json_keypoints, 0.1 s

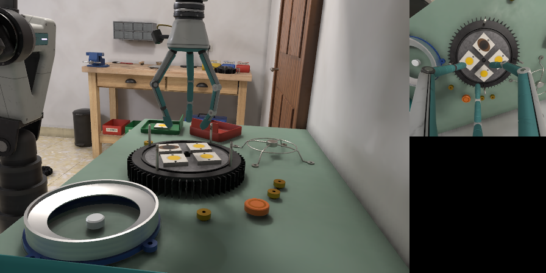R 538 -234 127, 1 -1 -100, 86 52 1, 66, tips 0 -39 199, 34 20 200, -34 20 199. Base. Camera 612 -910 294, -5 96 -28, 100 7 4
{"arm": {"points": [536.3, -233.3, 247.2, 501.0, -256.4, 126.9, 574.6, -211.8, 127.5], "thumb": [0.0, -39.4, 199.1], "index": [34.4, 19.6, 199.6], "middle": [-34.0, 19.7, 199.2]}, "base": [0.0, 0.0, 0.000]}

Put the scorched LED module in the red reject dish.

{"arm": {"points": [497.3, -193.9, 244.5, 457.6, -209.3, 124.3, 537.9, -178.1, 124.7], "thumb": [0.0, -39.6, 199.1], "index": [34.7, 19.6, 199.7], "middle": [-34.3, 19.9, 199.3]}}
